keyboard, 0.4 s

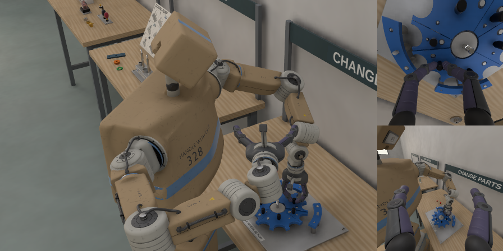R 144 727 1069, 13 7 99, 99 -2 -13, 126, tips 0 -74 146, 0 74 147. L 299 1282 1407, 0 100 2, -93 0 38, 7, tips 0 11 145, 0 -12 146. Base. Camera 1365, -4 55 84, 100 7 0

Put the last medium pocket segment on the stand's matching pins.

R> s1 L> f4 x7 thumb 0 19 10 index 0 -28 16
